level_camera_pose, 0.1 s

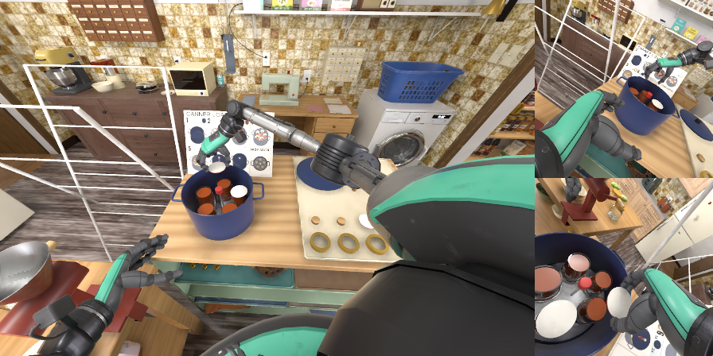R -184 416 512, -3 100 9, -95 0 -30, 59, tips 15 10 124, 23 84 125, 6 83 125, -10 41 62, -21 39 56. L -232 426 185, 68 47 56, 63 1 -77, 90, tips 15 6 124, 21 -99 126, 4 -100 125, -12 -100 122, -28 -100 105. Base. Head -32 42. Camera 600, 0 68 73, 100 -1 0
R454604378497600509405500470059t500500500i500500500m500500500r500500500l500500500 L442607296568547556563501423090t500500500i500500500m500500500r500500500l500500500 B500500500 E500500

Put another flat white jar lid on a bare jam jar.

R457613377497600509405500470044t500504500i500497500m500499500
